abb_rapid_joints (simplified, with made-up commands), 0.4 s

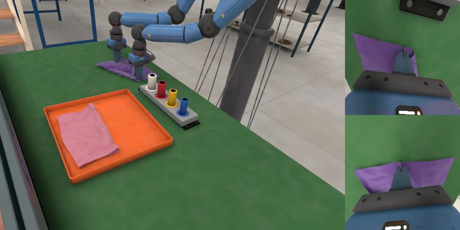R joints 17 18 71 0 -89 -119, 524 -352 14, 0 -1 -100, -98 -21 0, 2. L joints -41 30 52 0 -82 -37, 477 -127 14, 0 0 -100, 98 21 1, 2. Torso joints 747. Base. Camera 847 871 569, -42 -69 -60, -89 45 10
T_ROB_R: MoveAbsJ [16.9,17.9,71.3,-0.2,-89.0,-118.8], v10, fine, tool0;
T_ROB_R: g_MoveTo 2.3;
T_ROB_L: MoveAbsJ [-40.9,30.3,51.8,-0.2,-82.0,-37.1], v10, fine, tool0;
T_ROB_L: g_MoveTo 2.3;
Set_torso [747.4];
Set_base [0.0,0.0,0.0];

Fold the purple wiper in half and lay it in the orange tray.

T_ROB_R: MoveAbsJ [16.9,17.6,72.9,-0.2,-90.2,-118.7], v20, fine, tool0;
T_ROB_R: g_MoveTo 0.0;
T_ROB_L: MoveAbsJ [-40.9,29.8,53.6,-0.2,-83.4,-37.1], v20, fine, tool0;
T_ROB_L: g_MoveTo 0.0;
